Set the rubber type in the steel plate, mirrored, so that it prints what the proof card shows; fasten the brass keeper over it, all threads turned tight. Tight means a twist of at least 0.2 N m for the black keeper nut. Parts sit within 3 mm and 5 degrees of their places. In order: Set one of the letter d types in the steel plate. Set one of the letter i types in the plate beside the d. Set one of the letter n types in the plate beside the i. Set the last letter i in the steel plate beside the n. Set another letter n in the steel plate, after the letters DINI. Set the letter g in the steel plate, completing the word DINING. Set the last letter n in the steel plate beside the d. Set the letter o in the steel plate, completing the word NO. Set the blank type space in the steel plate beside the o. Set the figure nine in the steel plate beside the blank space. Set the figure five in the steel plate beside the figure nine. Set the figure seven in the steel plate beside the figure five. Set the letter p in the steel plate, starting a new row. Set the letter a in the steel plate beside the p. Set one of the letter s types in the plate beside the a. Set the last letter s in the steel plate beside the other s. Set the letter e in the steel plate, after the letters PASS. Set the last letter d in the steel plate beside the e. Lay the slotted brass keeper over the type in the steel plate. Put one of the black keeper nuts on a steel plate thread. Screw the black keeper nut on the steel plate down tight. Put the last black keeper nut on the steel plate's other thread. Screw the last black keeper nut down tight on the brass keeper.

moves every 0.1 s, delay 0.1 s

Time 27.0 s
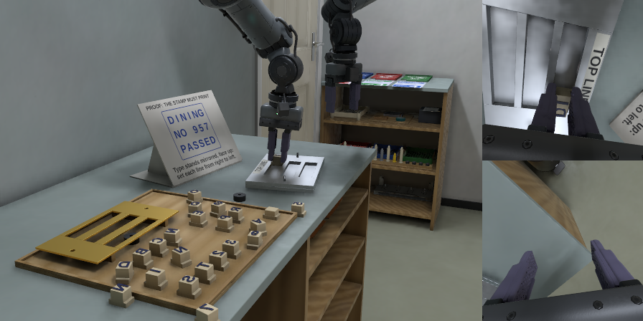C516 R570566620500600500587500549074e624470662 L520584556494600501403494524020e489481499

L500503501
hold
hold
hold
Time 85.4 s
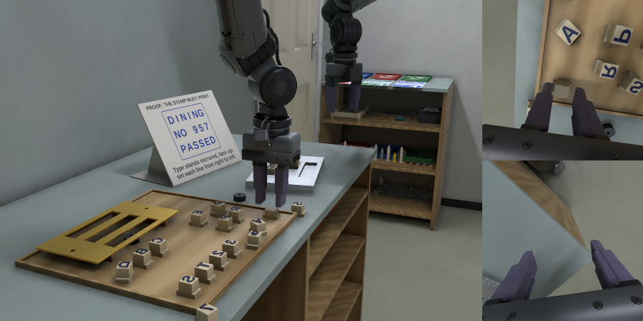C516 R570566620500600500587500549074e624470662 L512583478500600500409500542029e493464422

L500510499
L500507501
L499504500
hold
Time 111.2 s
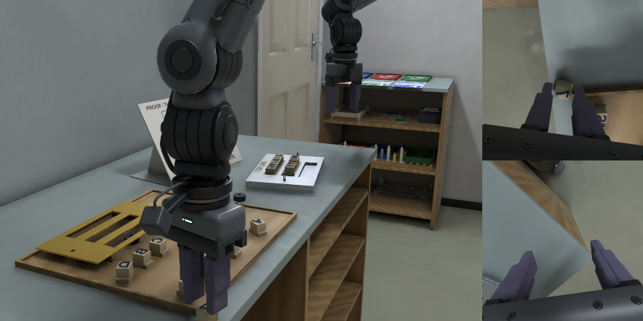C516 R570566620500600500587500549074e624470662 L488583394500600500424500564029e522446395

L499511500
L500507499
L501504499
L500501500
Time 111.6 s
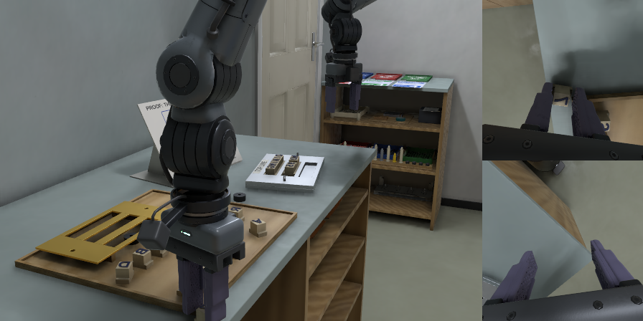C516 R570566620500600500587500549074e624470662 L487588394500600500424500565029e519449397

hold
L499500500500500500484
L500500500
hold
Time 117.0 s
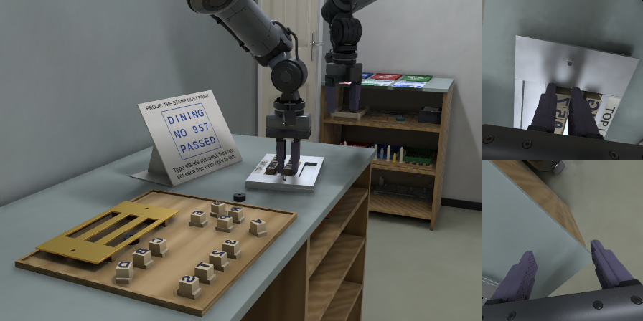C516 R570566620500600500587500549074e624470662 L525585534500600500403500525020e486483480

hold
L500500500
hold
L500500500500500500510
L500500500500500500509
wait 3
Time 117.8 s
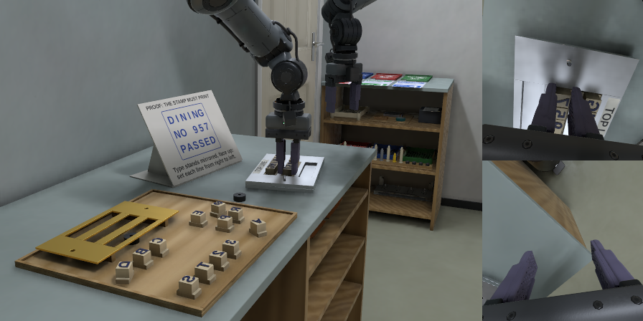C516 R570566620500600500587500549074e624470662 L525585534500600500403500525024e486483480

hold
L500499500
L500490500
L498481496
L490480480500501500500e490483480
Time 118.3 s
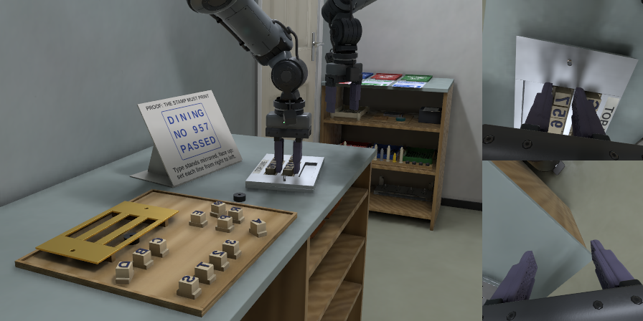C516 R570566620500600500587500549074e624470662 L525583534500600500403500525029e485482480

L481484462500502500500e488479460
L475491448500502500500e492479443
L473498442500503500500e499479435
L472500441500504500500
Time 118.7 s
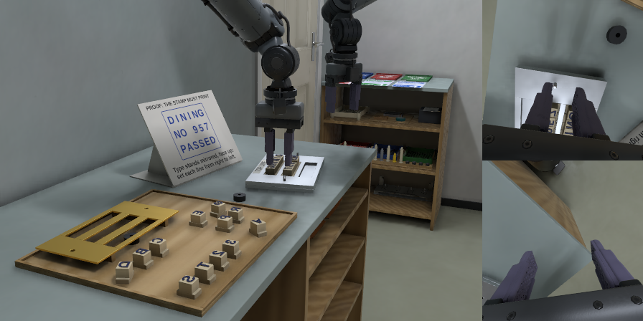C516 R570566620500600500587500549074e624470662 L517577520500600500404500527029e481474464

L472500441500504500500
L472500441500504500500
L472500441500503500500
L473500442500503500500e525476449
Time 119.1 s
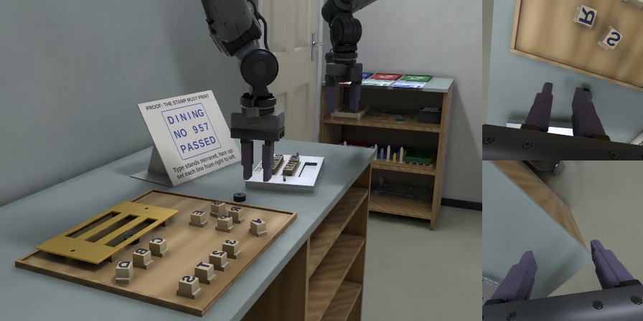C516 R570566620500600500587500549074e624470662 L505577494500600500405500532029e486465434

L474501444500503500500
L477504453500503500500
L483508464
L490512479
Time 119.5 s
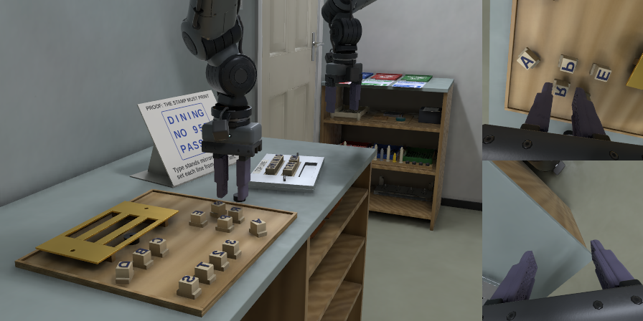C516 R570566619500600500587500549074e624470662 L494577470500600500407500536029e497456415

L495513491
L499509498
hold
hold
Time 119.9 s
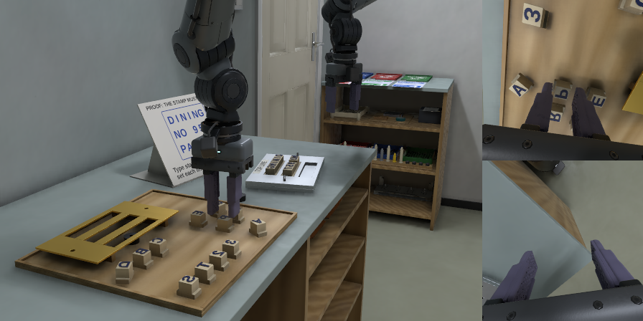C516 R570566620500600500587500549074e624470662 L491582464500600500407500537029e499457414

L500500500500501500500
hold
hold
L500506500500503501500
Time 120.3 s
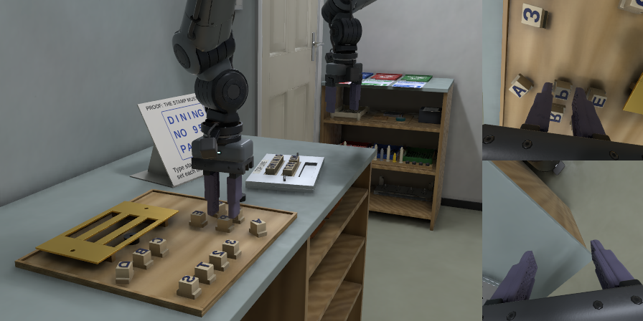C516 R570566620500600500587500549074e624470662 L491582464500600500407500538029e499457414

L499511500500506501500
L500511500
L500508500
L500505499
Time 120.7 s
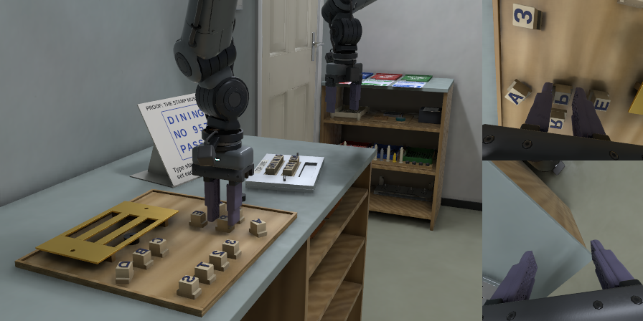C516 R570566620500600500587500549074e624470662 L491586464500600500409500543029e498459415

hold
hold
L500499501500500500484
hold
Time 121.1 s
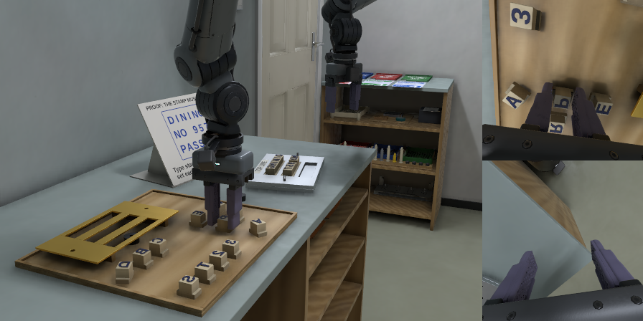C516 R570566620500600500587500549074e624470662 L491587464500600500409500542029e498459416

hold
hold
hold
hold
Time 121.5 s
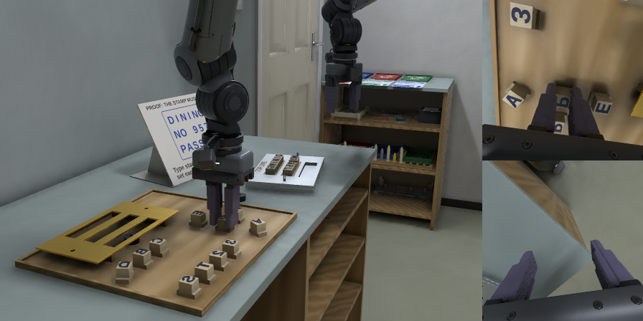C516 R570566620500600500587500549074e624470662 L491587464500600500409500542020e498459416

hold
L500500500500500500490
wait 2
L500491500
L501481501
L504470507
L509465517500499500500e500486496
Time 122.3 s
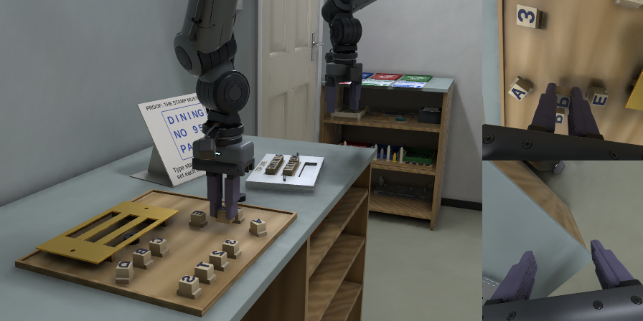C516 R570566620500600500587500549074e624470662 L491581465499600500409500542020e499457414

L517476534500498501500
L525492549500498501500
L531500556501497501500
L531500556501497502500
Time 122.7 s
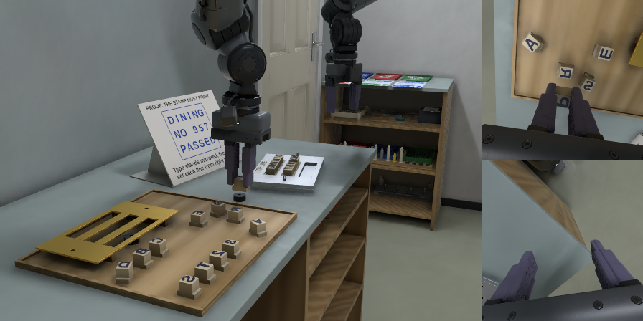C516 R570566620500600500587500549074e624470662 L500573481498600500408498540020e494457419

L530500554501497502500e473522557
L529500555501496502500e477523564
L529500555501496503500e484525569
L530500555501496503500e491525573
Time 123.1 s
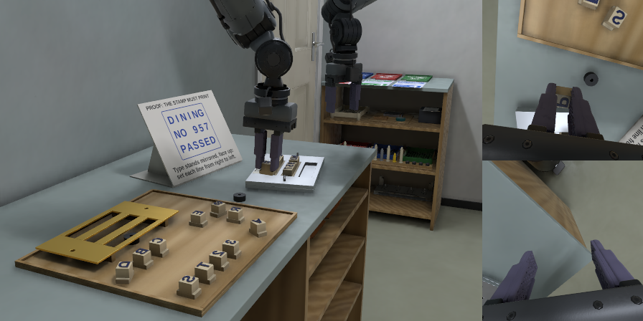C516 R570566620500600500587500549074e624470662 L513573505494600502406494535020e483467443

L530500555501496502500e498522575
L529500555501496502500
L530500556501496502500e510509580
L530500555501496503500e514494587
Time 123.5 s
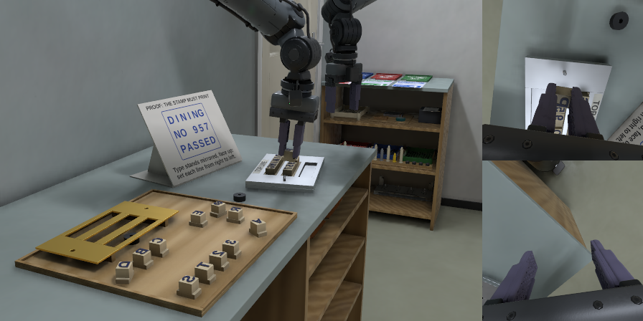C516 R570566620500600500587500549074e624470662 L526573529491600503405490529020e482477475

L528499554501497503500e520489581
L527502550500498502500e524491567
L521512536500498501500e524503543
L512521522e518511520
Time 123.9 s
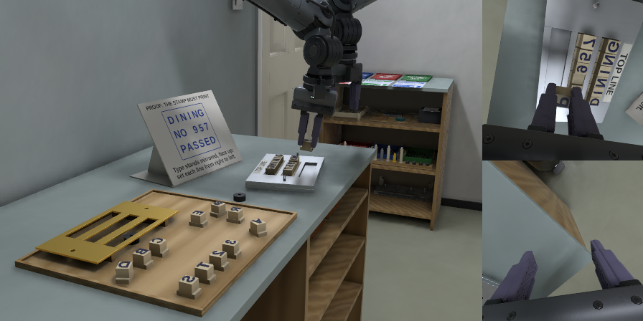C516 R570566620500600500587500549074e624470662 L538574552487599503404486525020e491474510

L505522509
L501516502e505513496
L500509499e501510493
hold
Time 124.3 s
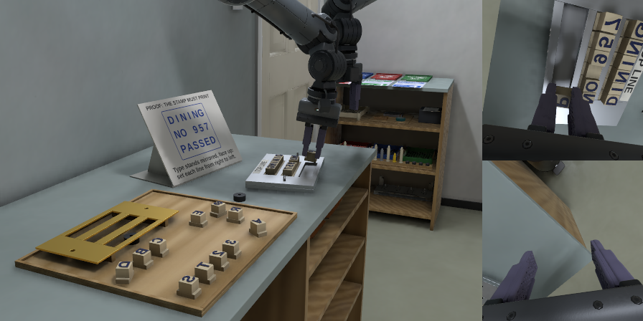C516 R570566620500600500587500549074e624470662 L540582556486599503404486524020e497480515

hold
hold
L501502501
L501504502500499500500
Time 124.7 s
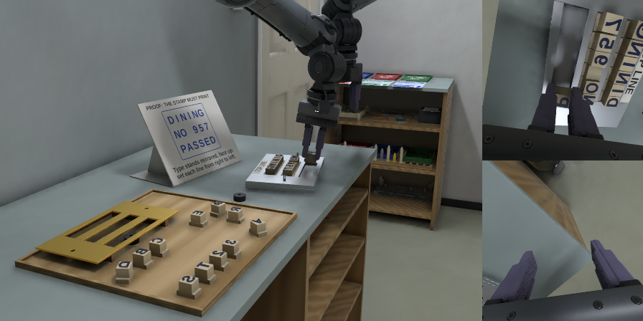C516 R570566620500600500587500549074e624470662 L540582556486599503404486524020e497480514

L502503501
L503502500500500499500
L502503499499500494500
L500504500497500489500
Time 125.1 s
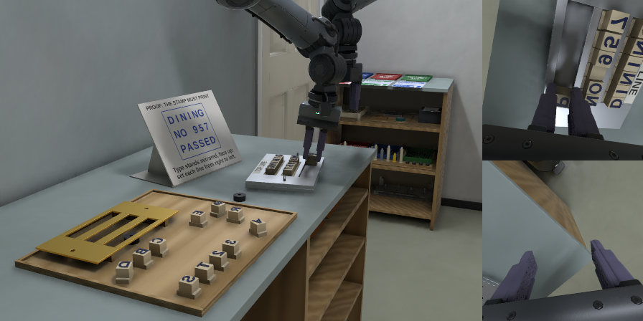C516 R570566620500600500587500549074e624470662 L541584556488599503404487524020e497481514

L500504500498500490500
L500503501499500494500
L500502501
L500502501
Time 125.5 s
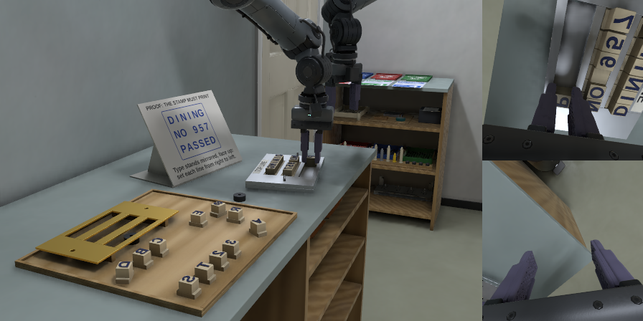C516 R570566620500600500587500549074e624470662 L541585556500600500403500524020e495481509

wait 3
L500500500500500500510
L500500500500500500509
hold
hold
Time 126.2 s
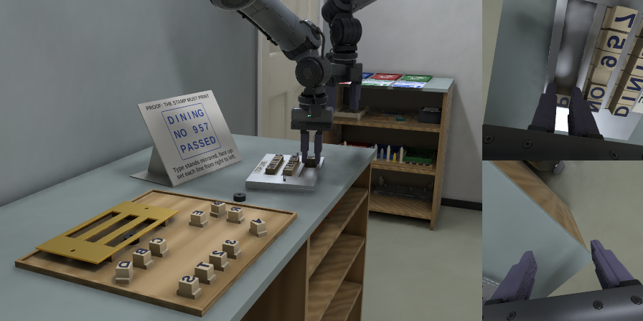C516 R570566620500600500587500549074e624470662 L541586556500600500403500524020e495482509

hold
hold
L499495500
L499486500
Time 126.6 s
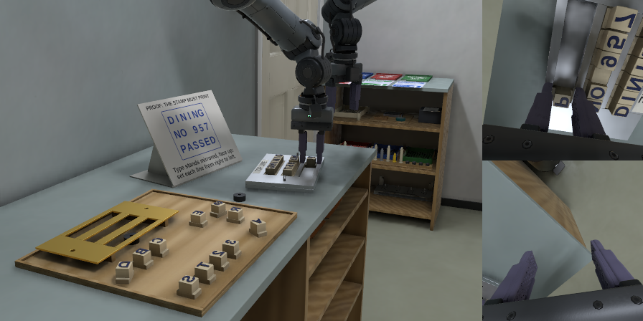C516 R570566620500600500587500549074e624470662 L541585556500600500403500524029e495482509

L496480490500502500500
L491480474500505500500
L485486457500507500500e477484468
L481494446500510500500e476484457
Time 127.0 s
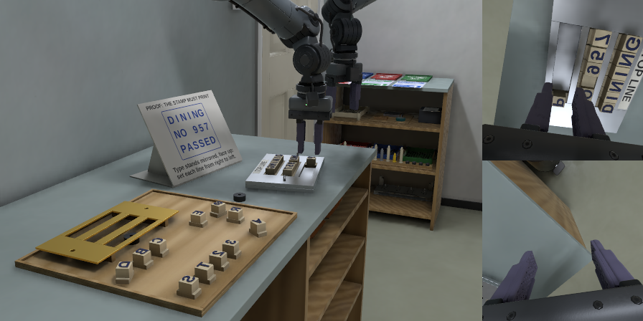C516 R570566620500600500587500549074e624470662 L538577549500600500404500529029e490478505

L479499441500512500500e478486449
L479500441500514500500e482486445
L480500441500515500500e487487439
L479500441500515500500e495492426
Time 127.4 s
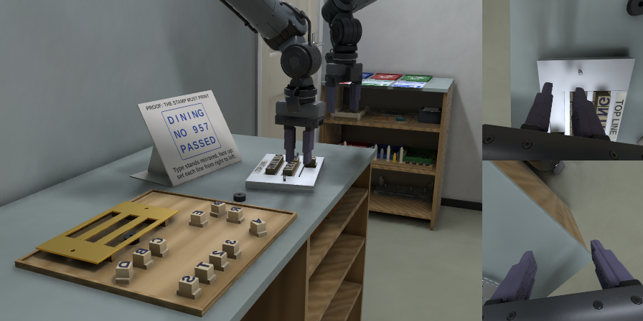C516 R570566620500600500587500549074e624470662 L529576523500600500412500547029e480471484

L479501441500515500500e505496415
L480501440500516500500e516495411
L479500441499516500500e525492412
L479500440499515500500e532486420
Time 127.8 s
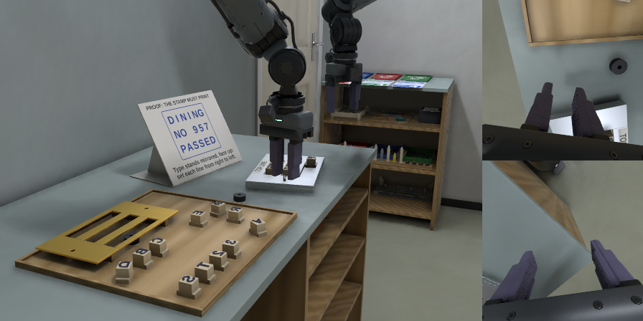C516 R570566620500600500587500549074e624470662 L519577497500600500425500566029e482468448

L479500441500514500500e536479429
L480500443500512500500e540479437
L482503449500510501500e536481452
L486507458500508500500
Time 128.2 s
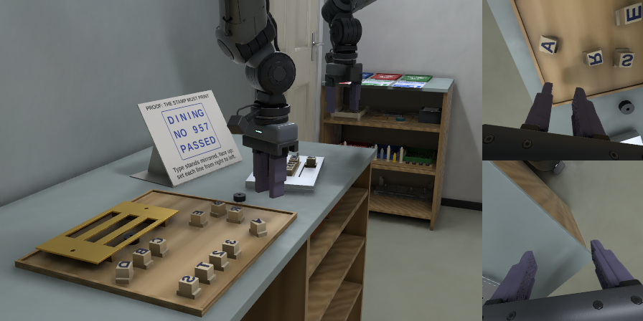C516 R570566619500600500587500549074e624470662 L510577472500600500439500579029e497460416

L489510473500505500500
L494513487500503500500
L499511496
L500505500
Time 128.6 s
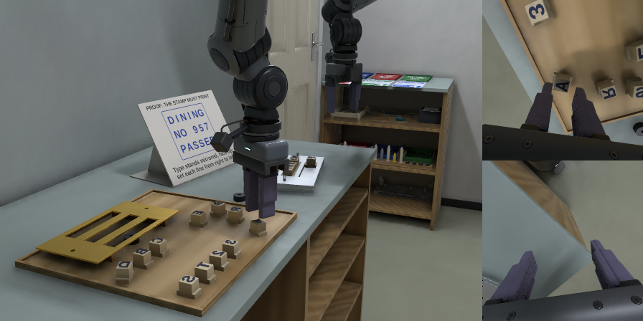C516 R570566620500600500587500549074e624470662 L507581462500600500444500583029e504457408

hold
hold
hold
L501506499500501500500
L501512498500503500500
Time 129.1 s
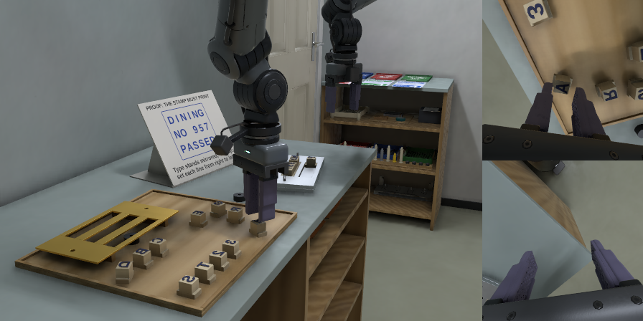C516 R570566620500600500587500549074e624470662 L507582462500600500444500583029e504457409

L501512499
L500508500e501507501
L499504500
hold
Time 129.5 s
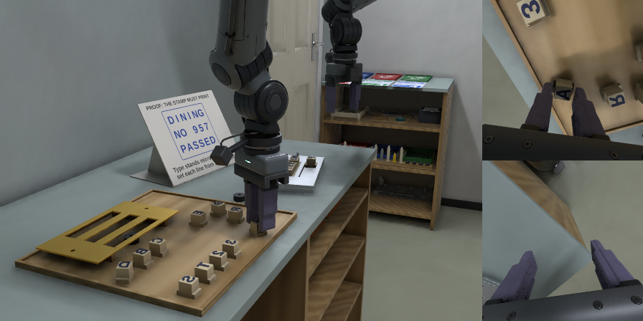C516 R570566620500600500587500549074e624470662 L507586462500600500447500585029e503460410

hold
L500500500500500500484
hold
hold
hold
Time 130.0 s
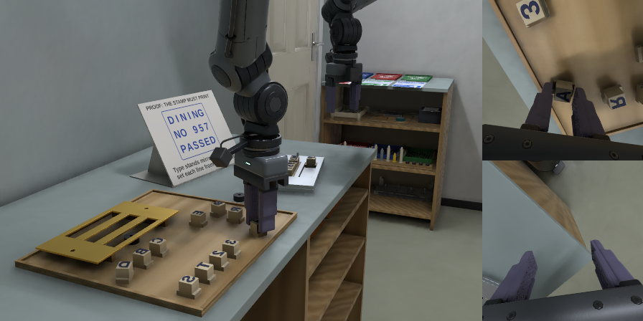C516 R570566620500600500587500549074e624470662 L507587461500600500447500585029e503460410

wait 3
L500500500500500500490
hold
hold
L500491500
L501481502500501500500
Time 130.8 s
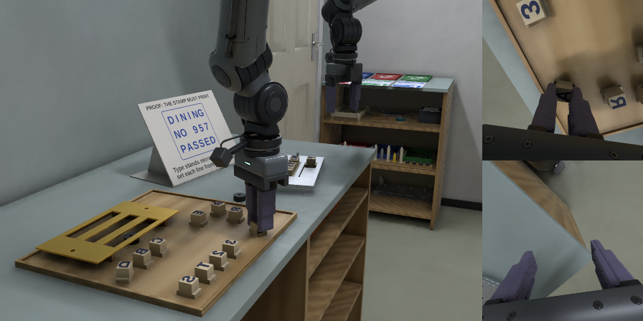C516 R570566620500600500587500549074e624470662 L507586461500600500447500585020e503460410

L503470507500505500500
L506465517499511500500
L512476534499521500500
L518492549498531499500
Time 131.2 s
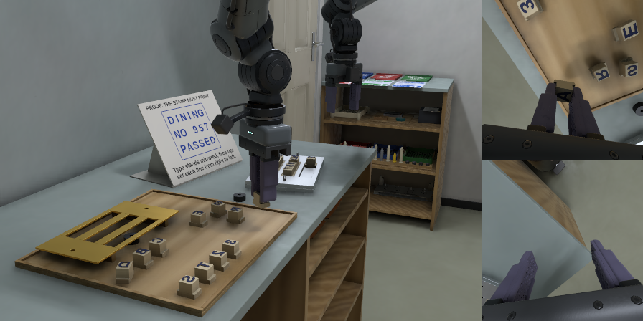C516 R570566619500600500587500549074e624470662 L509573467500600499457500590021e505456407

L519500553498536499500e458525557
L518500549498536500500e462522562
L516500544498536500500
L516500542498537500500
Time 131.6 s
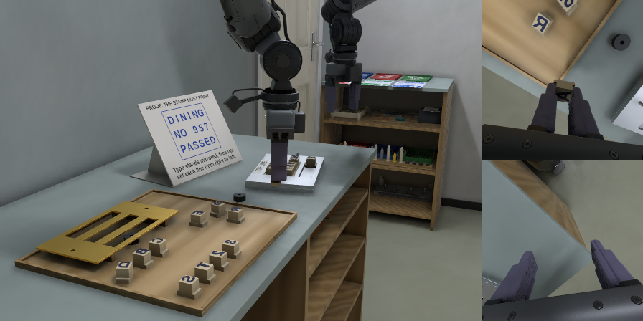C516 R570566620500600500587500549074e624470662 L517573489499600497510504599020e490465429

L515500542498537501500
L514500541498536501500
L514500540498536501500e492509566
L514500540498536502500
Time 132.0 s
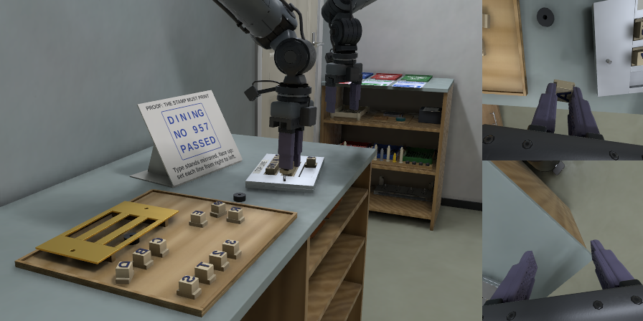C516 R570566620500600500587500549074e624470662 L523573507496600495561507579020e481473456

L515500541499536502500
L515500543499537501500
L516500545499537502500e509493565
L516500548500536502500e513487567
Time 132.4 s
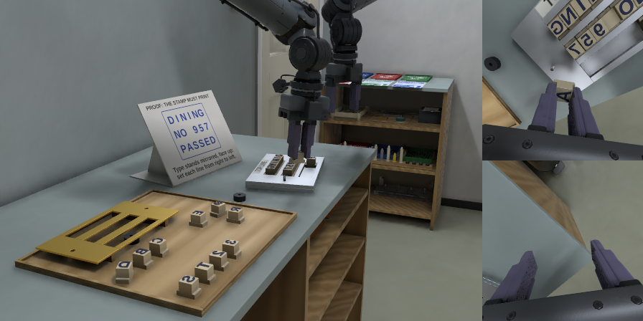C516 R570566619500600500587500549074e624470662 L530573525490599496594510534020e482475483

L518500551500534502500
L518502550500531502500
L514511538500523501500
L508521523501514500500e515515512
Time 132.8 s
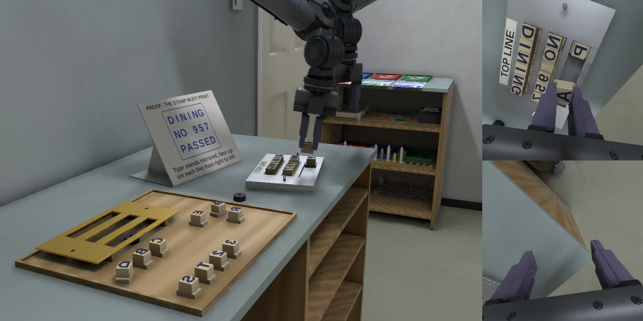C516 R570566620500600500587500549074e624470662 L538574547487599502598514485020e489472509

L503522509501507500500e508517499
L501517501
L500509499
hold
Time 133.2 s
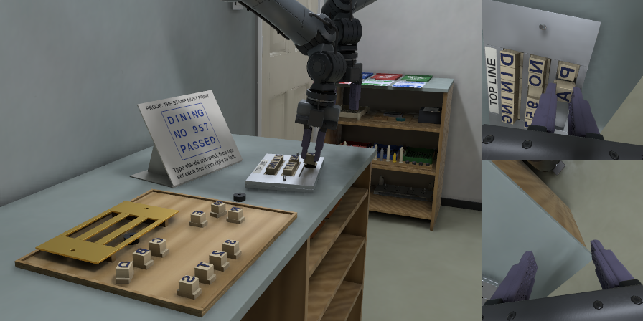C516 R570566620500600500587500549074e624470662 L539582551487599503596514476020e494478512

L500500500
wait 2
L500502501
L501504502
L503503501
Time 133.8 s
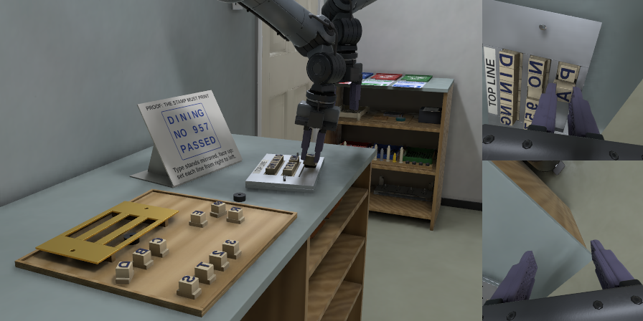C516 R570566620500600500587500549074e624470662 L539583551487599504596514476020e494478512

L503502499499500499500
L501503499498500494500
L501504499497500489500
L500504500498500490500
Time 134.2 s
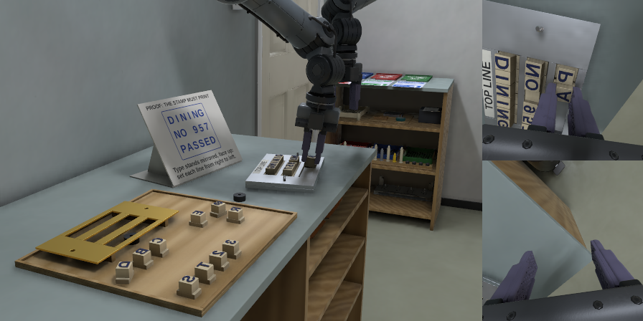C516 R570566620500600500587500549074e624470662 L540584551490599502597510476020e494479511

L500503501499500495500
L500502501500500498500
L500502501
hold
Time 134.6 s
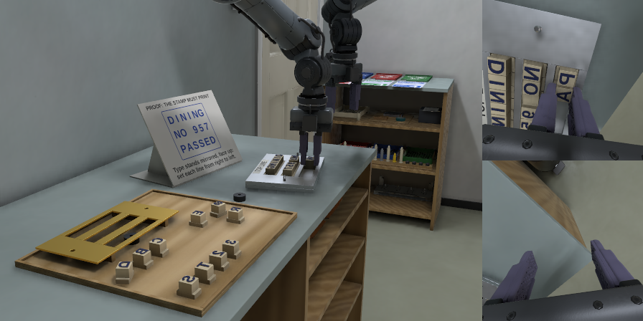C516 R570566620500600500587500549074e624470662 L539585551500600500597500476020e492479508

hold
hold
L500500500500500500510
L500500500500500500509
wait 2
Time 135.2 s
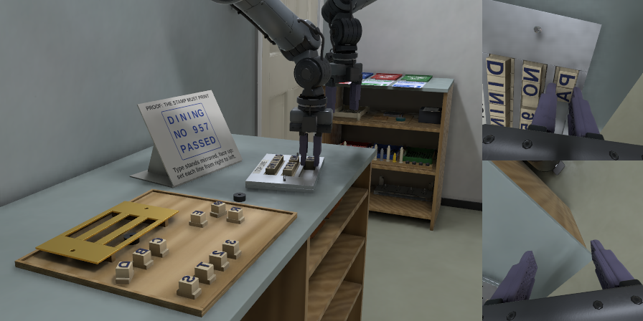C516 R570566620500600500587500549074e624470662 L539586551500600500597500476022e492479508

hold
hold
L500495500
L500485500
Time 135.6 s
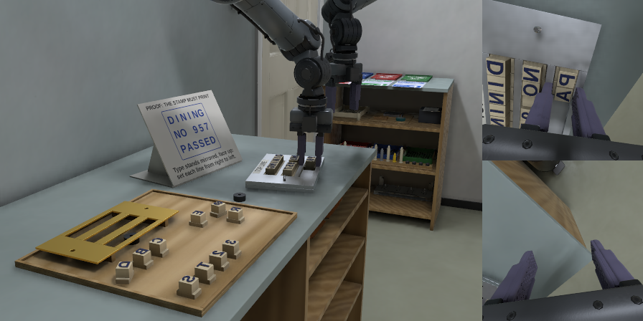C516 R570566620500600500587500549074e624470662 L539585551500600500597500476029e492479508

L495480490500495500500
L488480472500488500500
L482486456500481500500
L478494446500476500500
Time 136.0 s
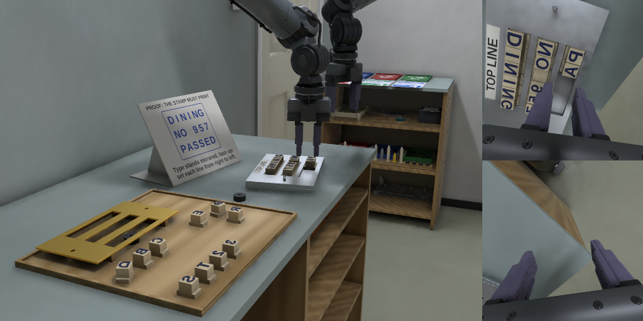C516 R570566620500600500587500549074e624470662 L536577543500600500599500488029e487475502

L476499442500471500500
L476501440499468500500
L476501441499465500500e495490427
L476500442500463500500e502487424
